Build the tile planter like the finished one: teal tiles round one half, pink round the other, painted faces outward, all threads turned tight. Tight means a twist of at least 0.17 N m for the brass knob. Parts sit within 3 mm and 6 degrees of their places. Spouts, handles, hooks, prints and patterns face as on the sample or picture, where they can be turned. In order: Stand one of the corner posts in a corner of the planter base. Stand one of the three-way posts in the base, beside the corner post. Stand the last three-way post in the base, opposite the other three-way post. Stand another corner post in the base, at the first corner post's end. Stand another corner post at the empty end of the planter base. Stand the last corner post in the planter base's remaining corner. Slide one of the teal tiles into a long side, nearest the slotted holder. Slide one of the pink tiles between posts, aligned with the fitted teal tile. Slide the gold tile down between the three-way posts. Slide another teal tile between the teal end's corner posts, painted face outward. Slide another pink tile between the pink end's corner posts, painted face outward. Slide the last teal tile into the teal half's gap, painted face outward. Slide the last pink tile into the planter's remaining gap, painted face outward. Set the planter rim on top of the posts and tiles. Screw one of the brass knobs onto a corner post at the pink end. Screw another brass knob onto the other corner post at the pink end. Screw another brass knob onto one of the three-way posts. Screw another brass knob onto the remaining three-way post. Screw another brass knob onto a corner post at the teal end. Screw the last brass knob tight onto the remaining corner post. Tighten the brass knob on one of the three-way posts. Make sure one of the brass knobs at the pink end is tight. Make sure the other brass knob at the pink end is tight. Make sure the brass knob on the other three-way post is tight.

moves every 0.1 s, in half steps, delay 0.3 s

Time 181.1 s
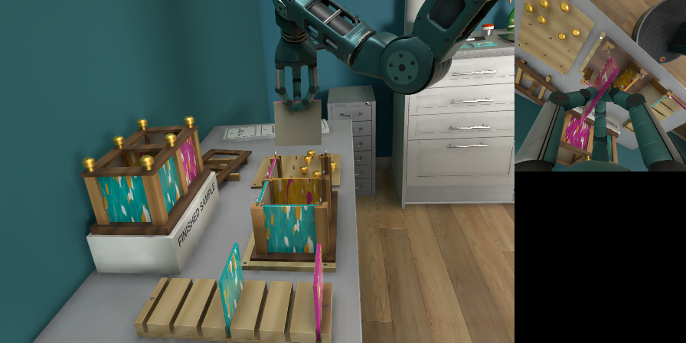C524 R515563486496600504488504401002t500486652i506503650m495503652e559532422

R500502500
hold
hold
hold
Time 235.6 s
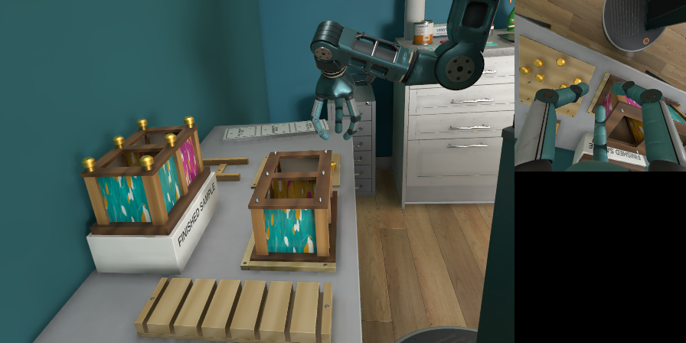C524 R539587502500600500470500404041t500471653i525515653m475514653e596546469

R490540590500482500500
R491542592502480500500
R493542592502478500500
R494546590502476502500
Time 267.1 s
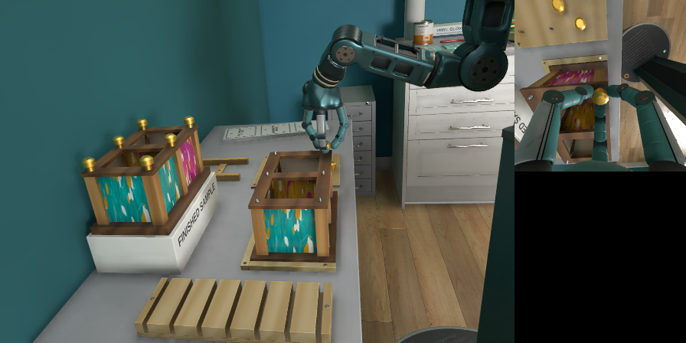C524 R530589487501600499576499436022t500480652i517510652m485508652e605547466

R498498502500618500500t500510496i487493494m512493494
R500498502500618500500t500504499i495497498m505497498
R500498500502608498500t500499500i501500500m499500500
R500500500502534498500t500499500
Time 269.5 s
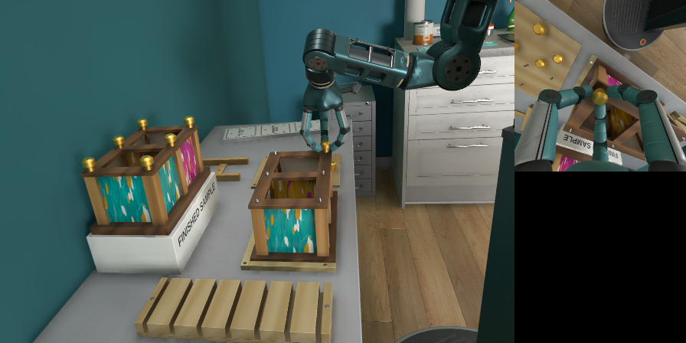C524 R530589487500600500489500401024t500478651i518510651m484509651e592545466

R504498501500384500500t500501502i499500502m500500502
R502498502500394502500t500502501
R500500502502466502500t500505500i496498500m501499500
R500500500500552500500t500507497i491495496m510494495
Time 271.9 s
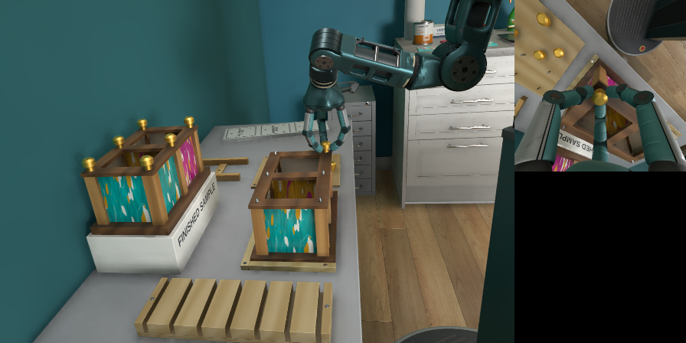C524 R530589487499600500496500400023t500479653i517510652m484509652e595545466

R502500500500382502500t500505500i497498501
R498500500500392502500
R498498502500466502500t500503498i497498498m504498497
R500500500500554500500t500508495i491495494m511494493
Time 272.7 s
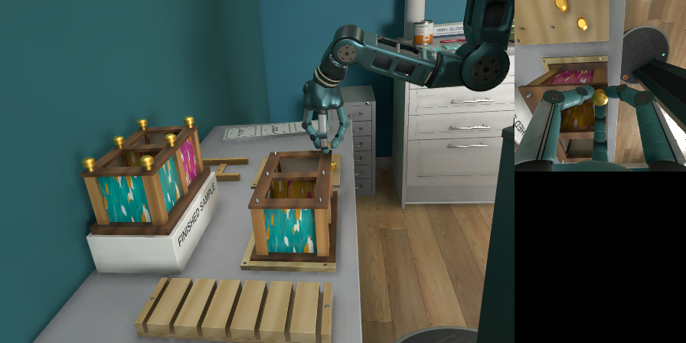C524 R530589487501600499566499425020t500480652i516509651m485509651e606547466

R500498500500534500500t500498500i502501500m499501500
R500500500500446500500t500498500i502501500m498501500
R502500500500396500500t500497500i502501500m497501500
R502500500500384500500t500502500i501501501m501499500
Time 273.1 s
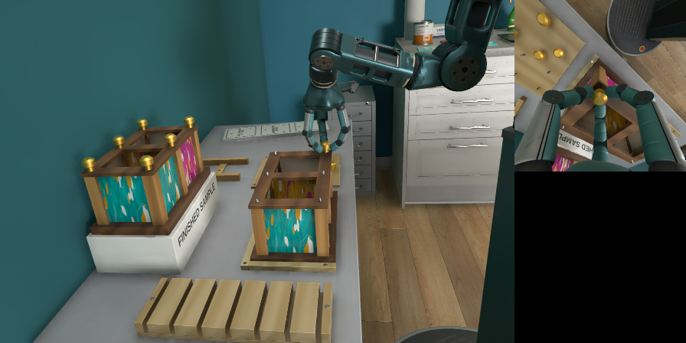C524 R530589487500600500496500400023t500479653i517510652m483510652e595545466

R502500500500384500500t500503499i498499499m504498499
R500500502500392502500t500511495i487493494m514492493
R498500502500466502500t500499500i497498500m501499500
R500500500502552500500t500506498i494497498m507496497
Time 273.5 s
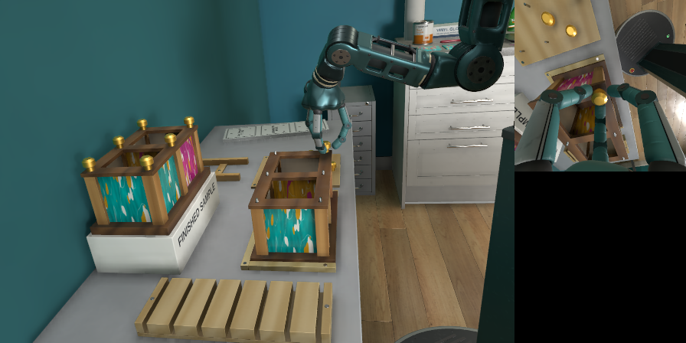C524 R530589487501600499562499422026t500478652i519511652m482510652e603546466

R500498500502604500500t500513495i486492492m516491491
R498500500500618500500t500514494i484491491m517490490
R498500502500620500500t500505498i495497497m506496497
R500498502500614500500t500498500i501501501m499501501
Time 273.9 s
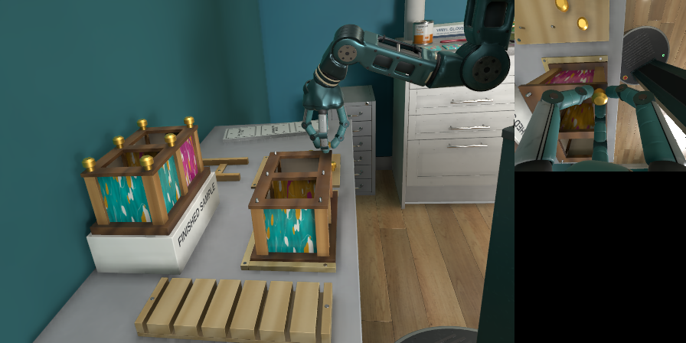C524 R530589487501600500567500425021t500480652i516509651m485509652e606547466

R500498502502576500500t500497500i502501500m498501500
R500500500502532498500t500497500i502501500m498501500
R500500500500506498500t500497500i502501500m498501500
Rt500499500
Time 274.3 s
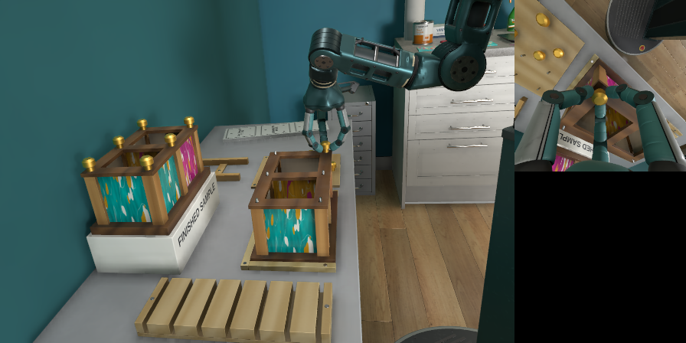C524 R530589487499600499492499400023t500479652i516509652m484509652e595545466

R500500500498494500500i502501500m497502500
R500500500498458500500i502501500
R500500500500414500500t500499501i502501501
R502500500500388500500i502501501
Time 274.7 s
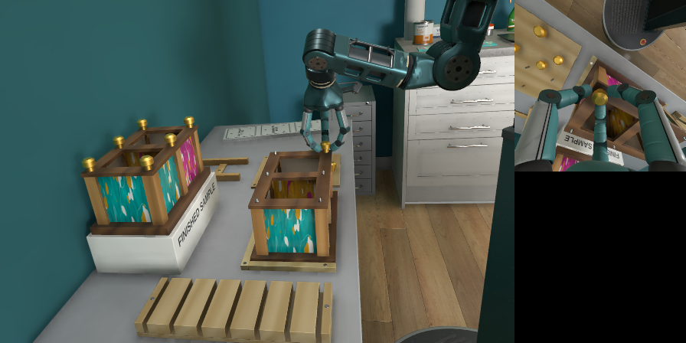C524 R530589487500600500486500401027t500476652i518511652m482510652e592545466

R504500501500382502500t500501501i500500501m501499501
R504500501500384502500t500505500i496498500m503498500
R500500500500394502500t500506500m504498500
R498500502502466502500t500501500i499499500m501499500
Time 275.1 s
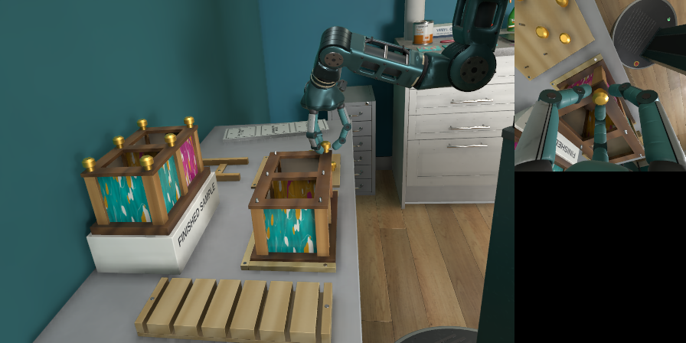C524 R530589487501600499545499411031t500476653i521512652m480512652e600546466

R500500502500552500500t500504498i495497498m505497498
R500500498500604500500t500507496i491495495m510494495
R498500500500618500500t500509496i490494495
R498500500502618500500t500505498i494497497m506496497
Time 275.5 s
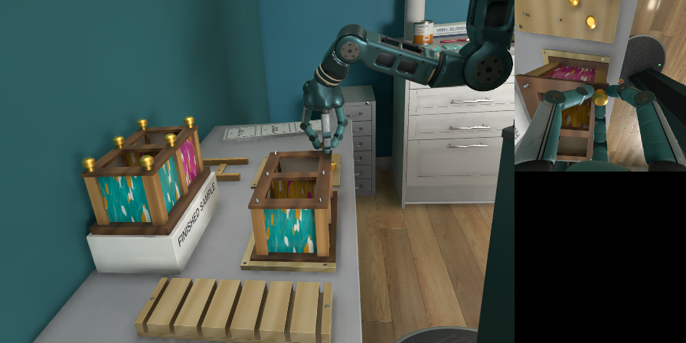C524 R530589487500600500579500439024t500479653i518510652m482510652e608547466

R500498500502608500500t500500499i500500499m500500499
R500498500500534500500t500495501i505503501m495503501
R500500502500446498500i506503502m495503501
R502500500500396498500t500496501i505503502m495503501
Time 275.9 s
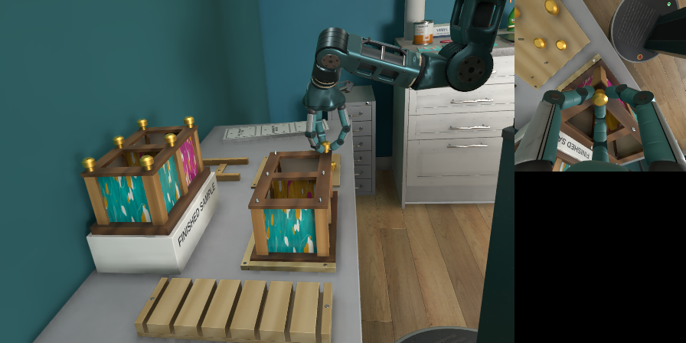C524 R530589487500600500510500400021t500481652i516509651m484509652e598546466

R504500501500384500500t500502500i499500500m501499500
R502498500500382500500t500505500i495497500m504498500
R498498500500392502500
R498500500500466502500t500501500i499500500m501500500
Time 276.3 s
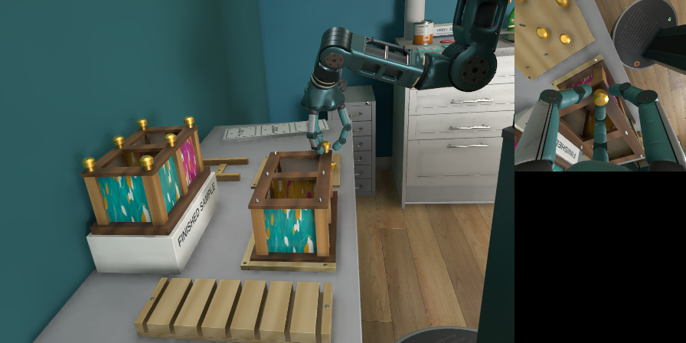C524 R530589487501600500544499410032t500476653i521512653m479512652e600546466

R500502500500554500500t500503498i496498497m504498498
R500500500500606500500t500506497i493496496m507496497
R500498500500618500500t500507497i493496496m507496496
R500498500502618500500t500504498i496498498m504498498
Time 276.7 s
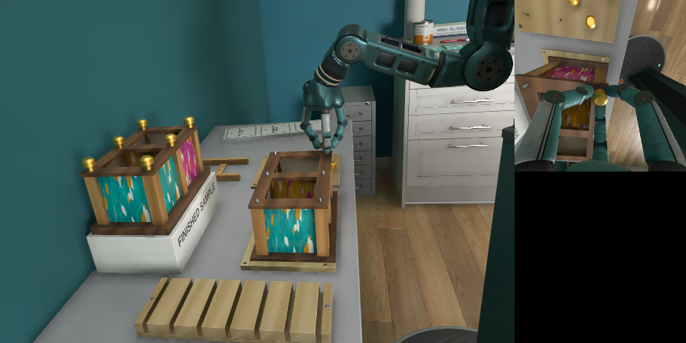C524 R530589487500600500579499439024t500479653i517510653m482510652e608547466

R500498500502608500500t500499500i501501500m499500500
R500498500500532500500t500496500i505503501m496503501
R500498500500446500500t500495500i505503501m495503501
R502500500500394498500i505503501
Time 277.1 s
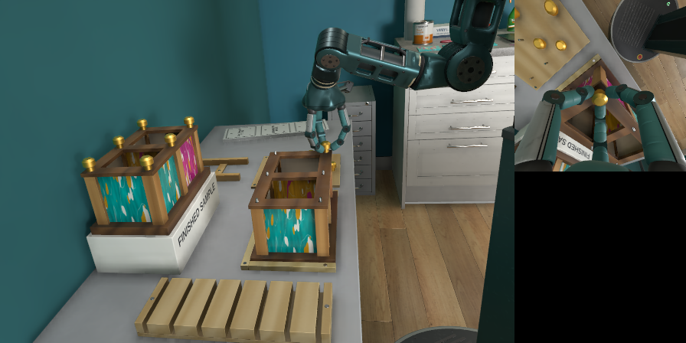C524 R530589487500600500509500400022t500480652i516509651m484509651e598546466

R502500500500384500500t500502500i499499500m501499500
R500500500500384500500t500504500i496498500m504498500
R500500500500394502500
R498500502500466502500t500504500i496498500m504498500
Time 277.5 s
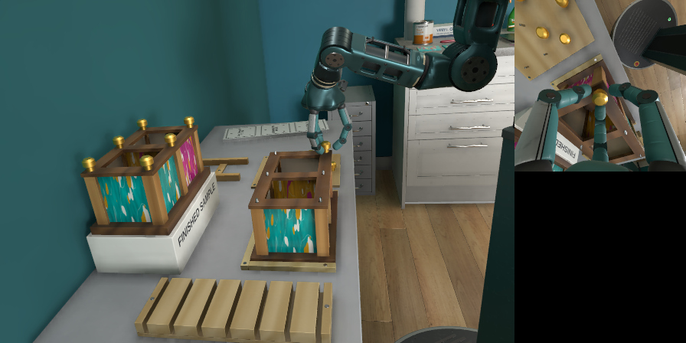C524 R530589487501600500545499411032t500475652i521512652m479512652e600546466

R500500502500552502500t500503499i495497498m505497498
R500500500500604500500t500509496i489494494m511493494
R500500500500616500500t500507496m510494494
R498498500502618500500t500502499i497499499m503498499
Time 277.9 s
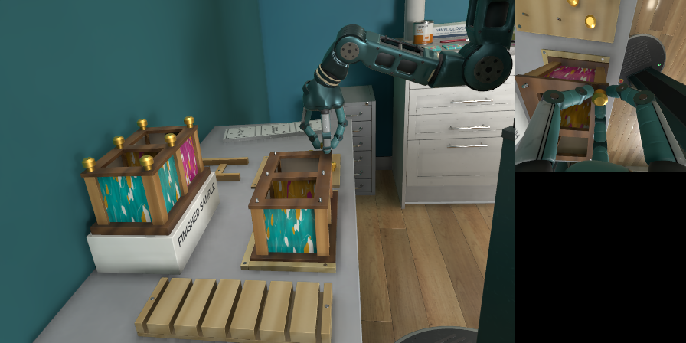C524 R530589487500600500579499439023t500480652i517510652m483510653e608547466

R498498500502608500500t500499501i502501501m499501501
R500498500500536500500t500498501i503502501m498501501
R500498500500446498500t500498500m497502500
R502500500500394498500t500497500i503502500m497502500
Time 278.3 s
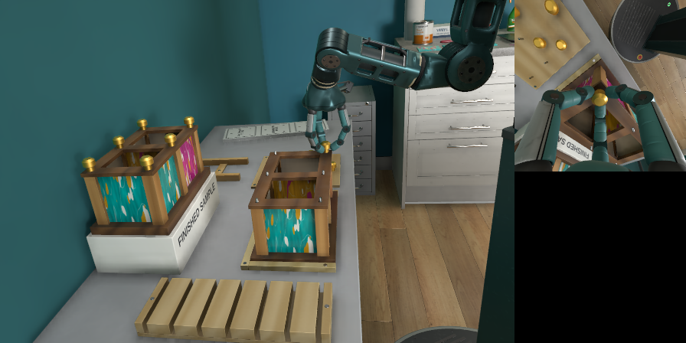C524 R530589487500600500510500400021t500480652i516509652m484509652e598546466

R502500500500384500500t500502500i498499500m502499500
R502500500498384502500t500504499i496497498m505497498
R500500500500392502500t500511495i486492493m515492493
R498500502502466502500t500499500i498499500m500500501
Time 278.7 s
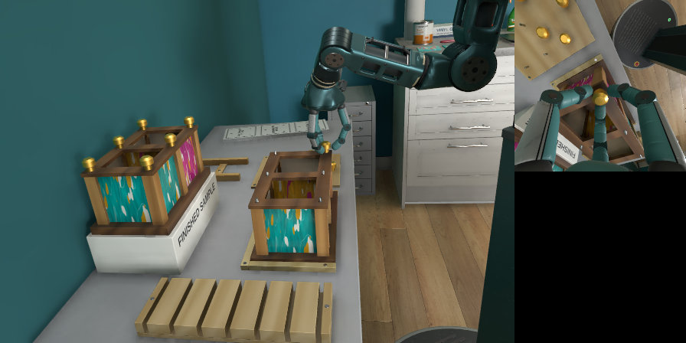C524 R530589487501600500544499410028t500477652i519511652m481511652e600546466

R500500500500554500500t500507498i493496498m507496497
R498498500500604500500t500513494i485491492m516491491
R498500500500616500500t500515494i484491491m517490490
R498500502502618500500t500505498i495497497m506496497
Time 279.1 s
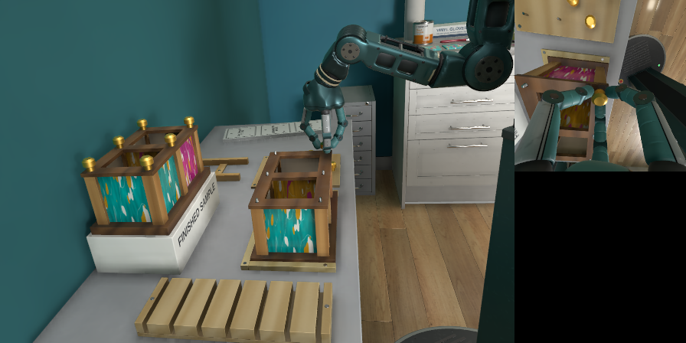C524 R530589487500600500579500439022t500479652i516509652m484509652e608547466

R500498502502614500500t500498500i501501500m498501501
R500498502502576500500t500497500i502501500m498501501
R500500502500532498500t500497500i502501500m497502500
Rt500497500i502501500
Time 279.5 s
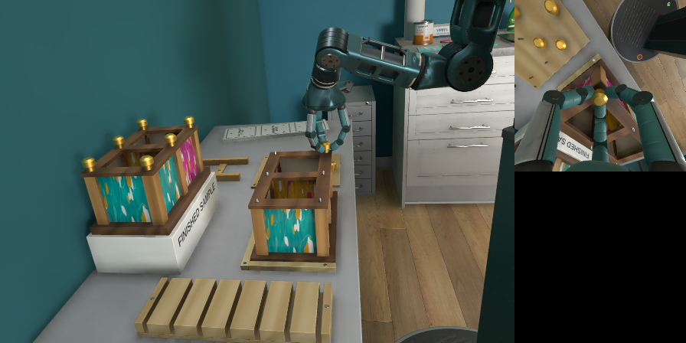C524 R530589487500600500510500400020t500480652i515509651m484509652e598546466

Rt500499500
R500500500500496500500
R500500500500458500500i502501500m498501500
R500500498500414500500t500499500
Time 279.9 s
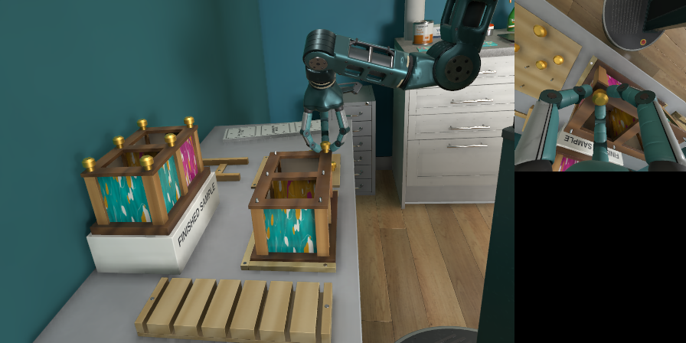C524 R530589487500600500486500401027t500476652i518510652m481511652e592545466

R502500498500388500500i502501500
R502500500500384500500t500501501i499500501m501499501
R502500502500384500500t500504501i497498501m503498501
R500498502500394502500m504498500
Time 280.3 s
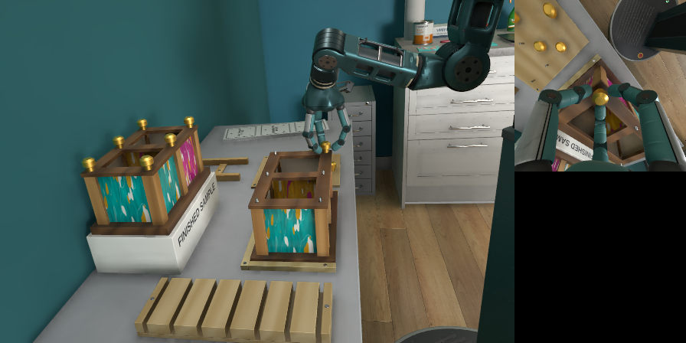C524 R530589487501600500525500403030t500476652i520511652m480512652e597546466

R500498502500468502500t500502499i498499499
R500500500500554500500t500508497i491495496m510494496
R500502500500604500500t500509496i490494495m511494495
R500500500500616500500t500507497i492495496m509495495
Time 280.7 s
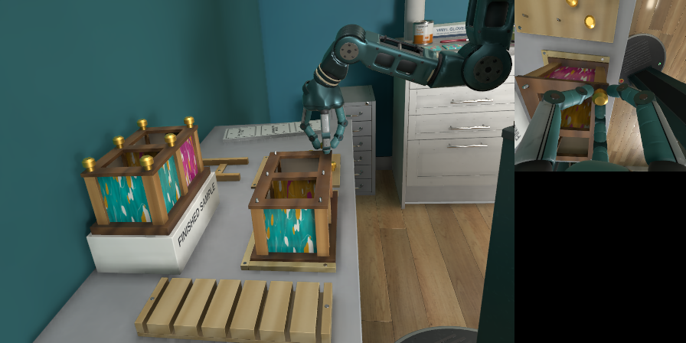C524 R530589487500600500585500447024t500479653i518510653m482510653e607547466

R500500500500618500500t500502499i498499499m502499499
R500500500502608500500t500498500i502501500m498501500
R500500502502534500500t500498500i502501500m498501500
R500500500500446498500t500497500i503502500m497501500
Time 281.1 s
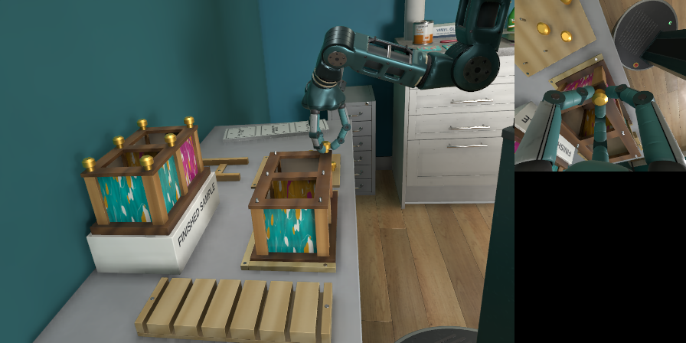C524 R530589487500600499530499405021t500481652i516509651m484509652e601546466

R502500500498394498500t500497500m497502500
R502498500500384500500t500502501i499500501m502499501
R502498500500384502500t500502500i499499500m503498499
R500500500500394502500t500509496i490494495m512493494
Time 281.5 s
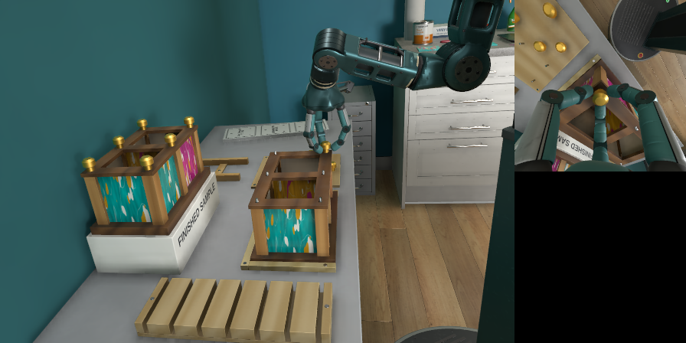C524 R530589487501600500525499403027t500478652i518511652m482511652e597546466

R498500502500466502500t500501500i497498500m502499500
R500500502500552500500t500505498i496498498m505497498
R500500500500604500500t500510496i490494495m513493494
R498500500502618500500t500511495i488493493m514492492
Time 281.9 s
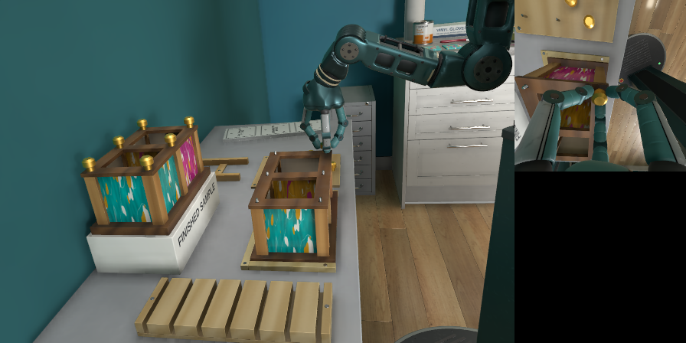C524 R530589487501600500584499446021t500480652i516509651m484509651e607547466

R498500500502618500500t500504499i496498499m505497498
R500498502502608500500t500498501i501501501m499501501
R500498502500534500500i502501501m498501501
R500500502500446498500t500497500i503501500m497501500
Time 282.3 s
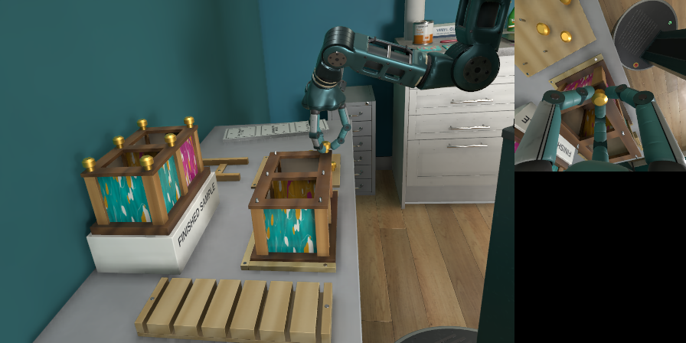C524 R530589487500600500530499405020t500481652i515509651m485509652e601546466

R502502500498394498500t500497500i502501500m497502500
R502500500500384500500t500503500m502499500
R502500500500384502500t500505499i496498499m506497498
R500500500500394502500t500501500i500500501m501499500
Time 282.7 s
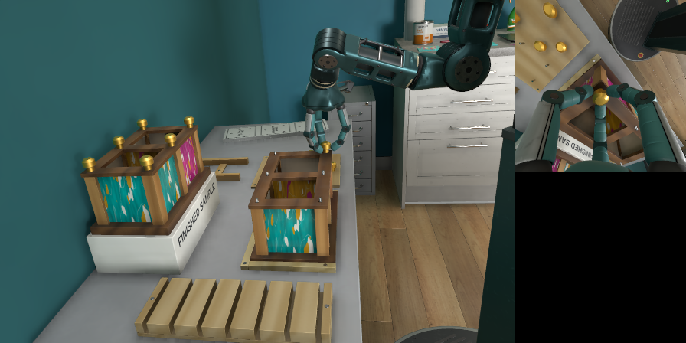C524 R530589487501600500525500403026t500478652i518510652m482510652e597546466

R498500500500466502500t500502499i499500500m502499499
R500500500500552500500t500507497i494497497m508495496
R500500500500604500500t500512495i488493493m514492492
R500500500500618500500t500509496i490494495m511494494
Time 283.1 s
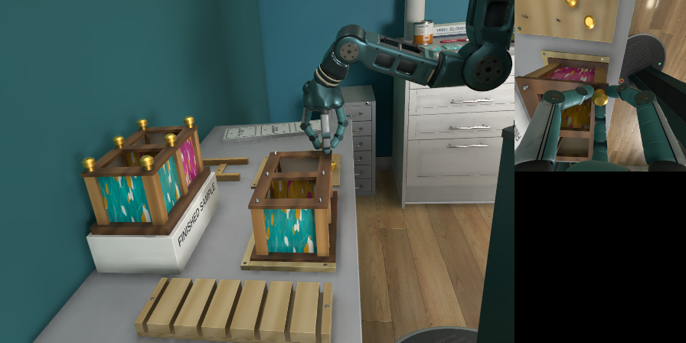C524 R530589487501600500584499446024t500479652i517510652m483510652e607547466

R500498500502618500500t500503499i498499499m503498499
R500498502502608500500t500498500i502501501m498501501
R500498502500532500500t500498500i503502501
R500500500498446498500t500497500i503502501m497501500
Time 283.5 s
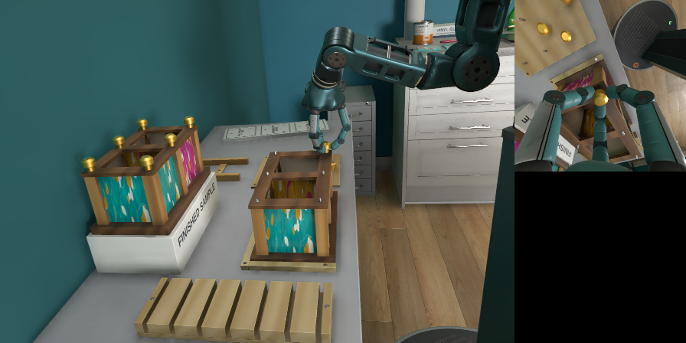C524 R530589487500600499530499404020t500481652i516509651m485509651e601546466

R502500498498394498500t500497500i503501500m497502500
R504500501500384500500t500501500i499499500m502499500
R502500500500384502500i498499499m503498499
R500500500500394502500t500509497i489494495m512493495
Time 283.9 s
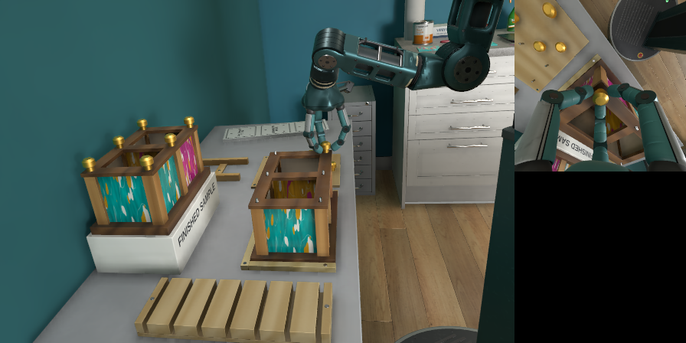C524 R530589487501600499525499403026t500478652i519511652m482510652e597546466

R498498502502466502500t500499500i498499500m499500500
R500500502500552502500t500504499i496498499m506497498
R500500500500604500500t500511495i488493494m515491492
R500500500500618500500t500513494i486492492m517490491
